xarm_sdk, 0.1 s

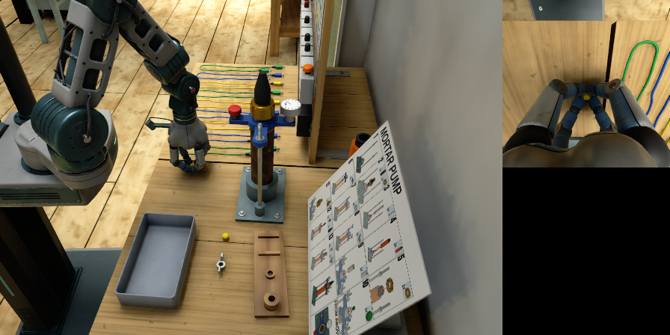R 375 87 18, 0 0 -100, 78 63 0, 10, tips 0 -14 157, 14 0 157, 0 16 158, -15 0 157. Base. Camera 542 -793 794, 0 74 -67, 100 -1 -1
arm.set_servo_cartesian([375.2, 87.0, 18.0, -179.9, -0.1, 129.1])
arm.set_gripper_position(54)
arm.move_thumb(0.0, -13.7, 157.5)
arm.move_index(14.4, 0.0, 157.4)
arm.move_middle(0.0, 15.5, 157.6)
arm.move_ring(-14.9, 0.0, 157.3)
base.move(0.0, 0.0, 0.0)

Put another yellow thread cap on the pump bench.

arm.set_servo_cartesian([375.5, 87.0, 18.3, -180.0, -0.1, 129.1])
arm.set_gripper_position(85)
arm.move_thumb(0.0, -17.2, 157.5)
arm.move_index(18.5, 0.0, 157.4)
arm.move_middle(0.0, 19.5, 157.5)
arm.move_ring(-18.9, 0.0, 157.4)
base.move(0.1, 0.0, 0.0)
